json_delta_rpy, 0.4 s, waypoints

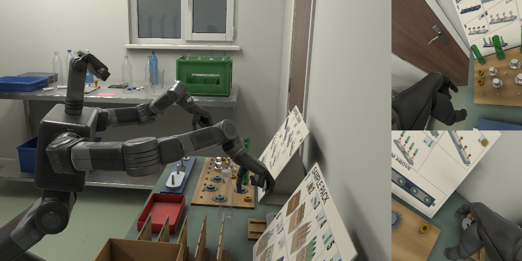R 658 -286 927, -1 -1 -100, 97 -25 0, 76, tips 15 1 124, 24 92 125, 6 92 125, -10 40 66, -21 39 60. L 565 227 978, 5 1 -100, -96 -26 -5, 27, tips 15 -18 125, 15 -76 125, 6 -43 75, -10 -40 66, -21 -39 59. Base. Camera 310 -1473 1475, 13 95 -27, 99 -13 1

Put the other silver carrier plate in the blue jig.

{"right": {"position": {"x": 35.6, "y": -137.6, "z": -16.2}, "rotation": {"roll": 0.3, "pitch": -0.7, "yaw": -0.4}, "thumb": {"thumb_x": 0.1, "thumb_y": 0.1, "thumb_z": 0.0}, "index": {"index_x": 0.0, "index_y": 0.2, "index_z": 0.0}, "middle": {"middle_x": -0.1, "middle_y": 0.7, "middle_z": -0.1}, "ring": {"ring_x": -0.1, "ring_y": -0.1, "ring_z": 0.0}, "little": {"little_x": -0.5, "little_y": 0.2, "little_z": -0.7}}, "left": {"position": {"x": 0.1, "y": -0.6, "z": 0.0}, "rotation": {"roll": -0.1, "pitch": 0.0, "yaw": 0.0}, "thumb": {"thumb_x": -0.1, "thumb_y": -0.1, "thumb_z": 0.0}, "index": {"index_x": 0.0, "index_y": -0.3, "index_z": -0.8}, "middle": {"middle_x": -0.3, "middle_y": -0.1, "middle_z": 0.3}, "ring": {"ring_x": 0.0, "ring_y": -0.1, "ring_z": 0.2}, "little": {"little_x": 0.1, "little_y": 0.1, "little_z": 0.4}}, "base": {"forward": 0.1, "left": -0.3, "turn_left": 0.0}}
